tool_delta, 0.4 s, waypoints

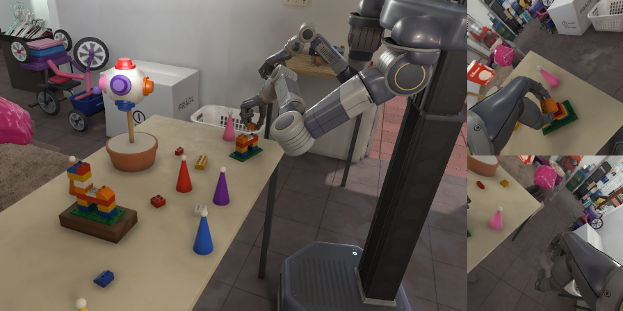R 188 472 1486, 0 100 0, -96 0 28, 26, tips 16 19 107, 16 75 108, 6 44 74, -10 40 66, -21 39 60. L 102 563 1244, 0 100 0, 78 0 -63, 26, tips 15 -25 124, 24 -65 126, 6 -66 125, -10 -43 56, -22 -41 51. Base. Camera 1422, 3 49 87, 100 -5 0

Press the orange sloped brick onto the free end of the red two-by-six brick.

R500500500500500500501t500499500i500501501m500500499r500500500l500500500 L500500515500500500486t502478493i498512496m500511496r500500500l501501501
